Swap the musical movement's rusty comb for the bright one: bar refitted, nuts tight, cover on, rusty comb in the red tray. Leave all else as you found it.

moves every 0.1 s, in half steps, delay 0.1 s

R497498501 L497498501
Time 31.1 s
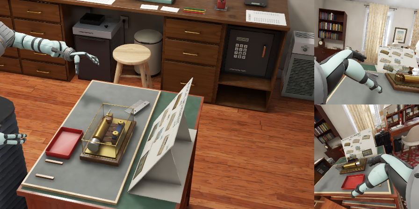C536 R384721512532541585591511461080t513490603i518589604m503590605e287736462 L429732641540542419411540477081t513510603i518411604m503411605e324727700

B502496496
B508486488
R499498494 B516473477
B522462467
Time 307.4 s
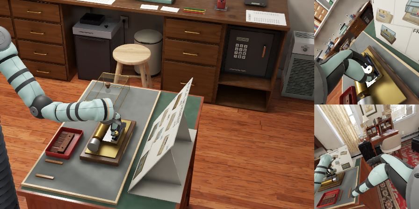C536 R368704457550541576580510441080t513490603i518589604m503590605e252699423 L469749548500600500479500402027t513481604i518441605m503441605e397725552

L498500499500502500500i500504500
Lt500496500i500504500m500504500
L496500499500502500500t500501500i500504500m500504501e508502513
L496500499500502500500i500499500
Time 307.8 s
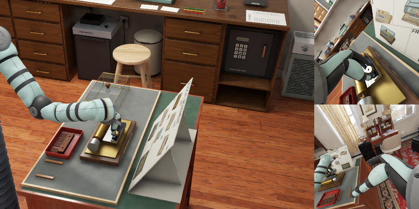C536 R368704456550541576580510441080t513490603i518589604m503590605e252699423 L469749548500600500478500402019t512477604i518445605m503445605e396725551

L498500499500524500500i500499500m500505500
L498500499500564500500t501495499i499503499m500501499
L497500498501592498500t501491498i499506499m501501499e505550621
L495500497500600500500t501486497i499509498m501502498
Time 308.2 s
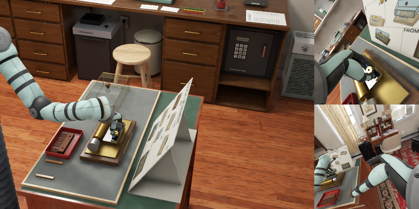C536 R368704456550541576580510441080t513490603i518589604m503590605e252699423 L469748548500600500456500410019t513478604i518445605m503448606e395730557

L496502499499600502500m501504498e519518650
L497502498500600500500m500505498
L496500499500602500500
L496500499499600502500t499488496
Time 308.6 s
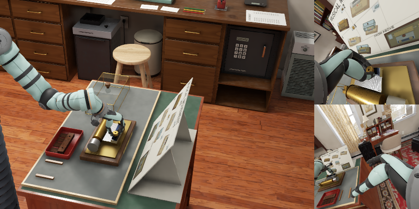C536 R368704457550541576580510441080t513490603i518589604m503590605e252699423 L469748548501600501406501465016t514476605i517447605m504447605e397735584

L496502499498600503500
L496502499498600503500
L496500499499600502500e517448586
L497500501497600501500t498490497i500509497
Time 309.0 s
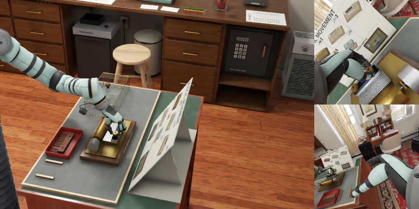C536 R368704457550541576580510441080t513490603i518589604m503590605e252699423 L469749548500600501405499531016t514475604i517446605m503447605e401728607

L499500502497600501500
L500500500499600502500e524470500
L500500500499598502500
L500500500499598502500
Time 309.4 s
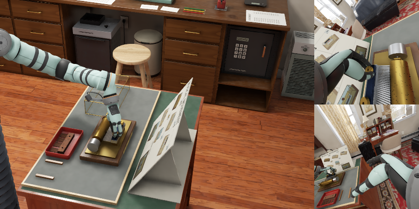C536 R368704457550541576580510441080t513490603i518589604m503590605e252699423 L468749548500600501462499592016t513475604i518447605m503446605e406719613

L500498500499600502500
L498498499499600502500
L499500497500600500500
L497498498500600500500
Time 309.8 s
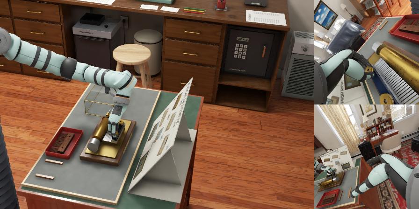C536 R368704457550541576580510441080t513490603i518589604m503590605e252699423 L468749548500600500536500593016t513475604i518448605m503447605e416711602

L495496497500578500500
L495496497502538501500i499506498
hold
L494496498501500498500
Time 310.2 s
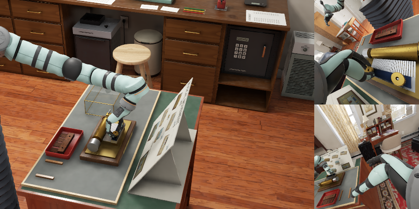C536 R368704457550541576580510441080t513490603i518589604m503590605e252699423 L468749548500600499578501562016t513476604i518448605m503447605e422703587

hold
hold
L495498497500498500500t499494498i500503499m500502499
L495496497500488500500t500499500i501500500m500500501
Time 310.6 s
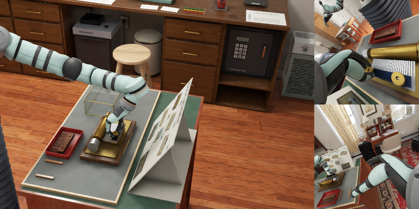C536 R368704457550541576580510441080t513490603i518589604m503590605e252699423 L468749548500600500579500561016t513476604i518448605m503447605e422703587

L498496496500450500500t500501500i500499500m500499500
L498494496500410500500t500501500i500498500m500498500e469544578
L497496501500392500500t500501500i499498500m500497500
L496498502500388500500t500502500i500497500m500496500
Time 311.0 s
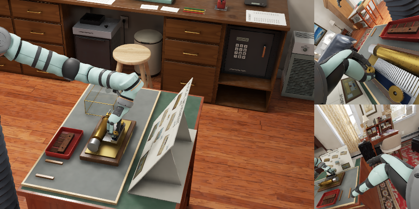C536 R368704456550541576580510441080t513490603i518589604m503590605e252699423 L469748548500600501543499590020t513479605i518446605m503446605e418708597

L496498499498388499500t500502500i500497500e449538576
L497500498498388499500t500501500i500497500m500497500
L499500497498388499500i500497500e458528544
L499500497500388500500m500498500
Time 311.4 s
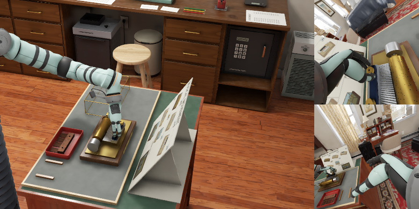C536 R368704457550541576580510441080t513490603i518589604m503590605e252699423 L468748548499600501460499592025t513480605i518443605m503442605e408716613

L498502496500388500500e477530499
L498502496501390498500
L499500497501388498500
L501500496501388498500e490542421
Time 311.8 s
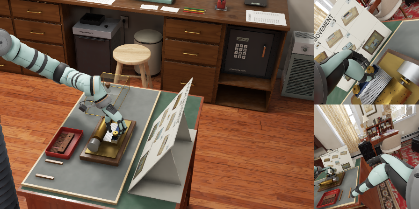C536 R368704457550541576580510441080t513490603i518589604m503590605e252699423 L468748548499600500405499531027t513480605i518441605m503441605e403723612

L501500496501388498500
L498502496503386499500
L497504498503386499500
L497504498503388499500
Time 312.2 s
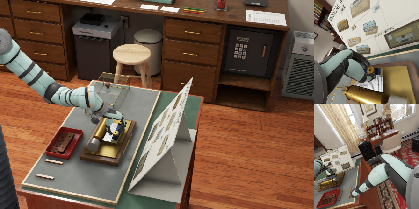C536 R368704457550541576580510441080t513490603i518589604m503590605e252699423 L469748548500600498414499449027t513480605i518441605m503441605e400732587

L497504498503388499500
L495504497504396501500
L493504496506436502500
L493502496504478501500
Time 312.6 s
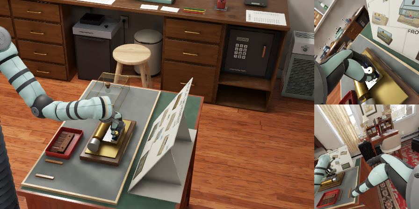C536 R368704456550541576580510441080t513490603i518589604m503590605e252699423 L469748548500600498475498403027t513480605i518441605m503441605e397727556

hold
hold
L495500497t500497500i500502500m500503500e507500512
L495500497500502500500t500494500i500504500m500505500e506502509
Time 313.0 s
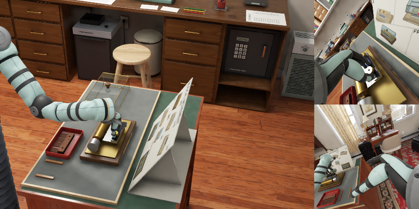C536 R368704457550541576580510441080t513490603i518589604m503590605e252699423 L469748548500600500479500402027t513480605i518441605m503441605e397725552

L497500498m500505500e507502514
L497500498501504498500t500495500i500504500m500505500e510502517
Lt500501500i500504500m500505500
L497502501500508500500t500499500i500501500m500501500
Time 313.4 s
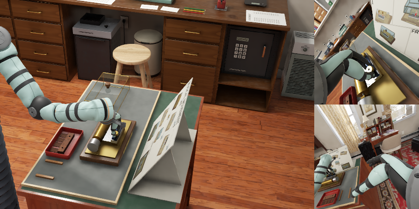C536 R368704456550541576580510441080t513490603i518589604m503590605e252699423 L469748548500600500477500403018t513476605i518444605m503446606e396725551

L497500501500542500500t500494498i500503499m500501499
L498500499500580500500t501487496i500504498m501502498
L497500498500598500500t501485496i499506498m501503498e509546634
L496500499500602500500t500487496
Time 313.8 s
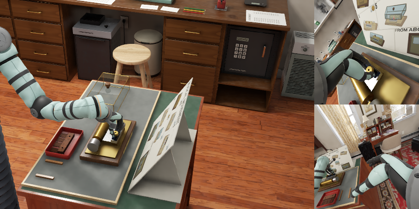C536 R368704456550541576580510441080t513490603i518589604m503590605e252699423 L469748548500600500440500420016t514475604i518446605m503446605e394731560

L494500501500602500500m500505499
L496500499500600500500i500506499e524488654
L496500499499600502500t498489497
L497500501499600502500
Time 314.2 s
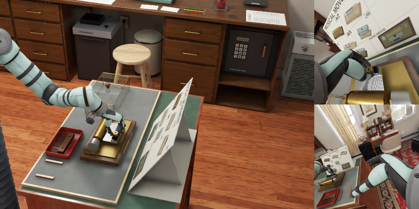C536 R368704457550541576580510441080t513490603i518589604m503590605e252699423 L469748547501600501401501484015t515474604i518446605m503446605e397735588

L497500501499600502500
L496500499499600502500
L498500499499602502500e517448572
L498500499499600502500
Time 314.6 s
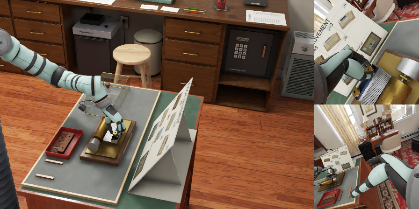C536 R368704457550541576580510441080t513490603i518589604m503590605e252699423 L468749548500600501418499557015t514474604i518446605m503446606e401726609

L498500499499600502500
L500500500497600501500e528474487
L500500500497600501500
L499500497499600502500
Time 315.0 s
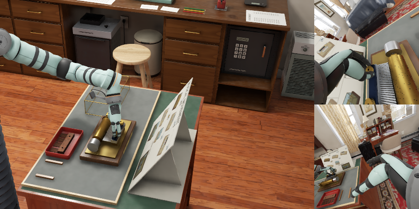C536 R368704457550541576580510441080t513490603i518589604m503590605e252699423 L468749548500600501480499598015t514474604i518446605m503446606e407718613

L499500497499600502500
L498500496500600500500
L497500498502600501500
L495498497502594501500t498488496m501504498
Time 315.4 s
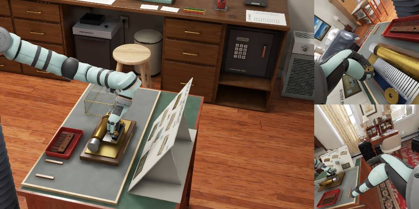C536 R368704457550541576580510441080t513490603i518589604m503590605e252699423 L468749548500600500553500585015t514475604i518447605m503447606e417710600

L493496496500558500500
hold
hold
hold
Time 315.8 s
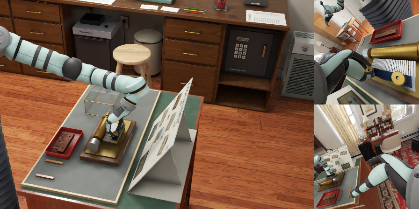C536 R368704457550541576580510441080t513490603i518589604m503590605e252699423 L469749548500600499579501561016t514475604i518447605m504447605e421703587

L494498498t498491498i500503499m500503499
L494498498501490498500t499497500i500501500m500501500
L495496497501450498500t500501500i500499500m500499500
L497494498500410500500t500501500i500498500e470546581
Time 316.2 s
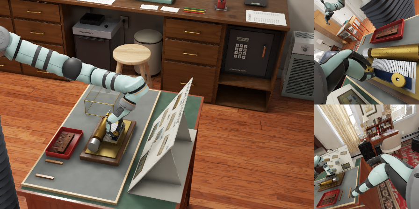C536 R368704456550541576580510441080t513490603i518589604m503590605e252699423 L468748548500600500573500568017t514477605i518447605m503447605e421703588

L496496499500392500500t500501499i500498500m500497500
L496498499500388500500t500501499i500497500m500497500
L498498499498388499500t501503499i500496500m500496500
L498500499498388499500m500496500e453532560
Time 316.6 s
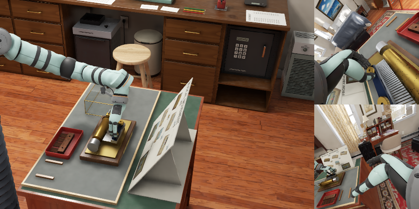C536 R368704457550541576580510441080t513490603i518589604m503590605e252699423 L468748548500600501501499600022t514479604i518444605m504444605e413713607

L497502498498390499500t500502500
L498502496498390499500i500499500e468528522
L498502496500388500500t499500500
L499502497500388500500e485534473
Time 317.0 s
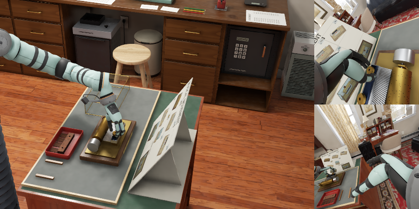C536 R368704457550541576580510441080t513490603i518589604m503590605e252699423 L468748548500600500426499567028t514481604i518442605m504441605e405719616

L499502497500388500500i500499500
L498502496503388499500
L499500497503388499500
L499500497503388499500
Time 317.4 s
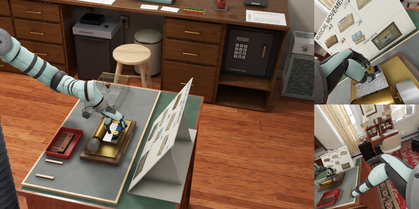C536 R368704457550541576580510441080t513490603i518589604m503590605e252699423 L469748548499600499401499489028t513481604i518441605m504441605e403727602

L498504496503386499500
L498504496504386501500
L497504498504388501500e490470361
L493504496504396501500
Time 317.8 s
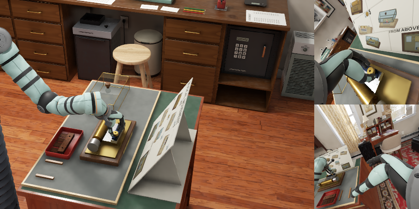C536 R368704457550541576580510441080t513490603i518589604m503590605e252699423 L470748548500600498444498417028t513481604i518440605m504441605e398732570

L490506493506438502500e507460435
L492504494504480501500
hold
hold
